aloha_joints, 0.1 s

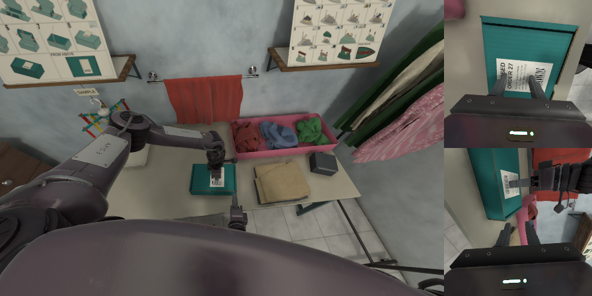R joints 6 22 -100 91 80 -23 -67, 325 -10 148, 91 14 -38, 38 6 92, 30. L joints 71 19 -115 75 -55 -12 66, 460 100 88, 3 1 -100, -99 -16 -3, 47. Torso joints 877. Base. Head 10 55. Camera 123 13 837, 56 10 -82, 17 -99 0
[1.235, 0.336, -2.002, 1.306, -0.957, -0.201, 1.150, 0.42, 0.108, 0.383, -1.738, 1.590, 1.402, -0.403, -1.162, 0.28, 0.877, 0.000, 0.000, 0.000, 0.173, 0.961]

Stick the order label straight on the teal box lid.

[1.247, 0.352, -1.997, 1.342, -0.970, -0.210, 1.165, 0.42, 0.056, 0.466, -1.671, 1.686, 1.367, -0.349, -1.194, 0.28, 0.876, 0.000, 0.000, 0.000, 0.172, 0.961]
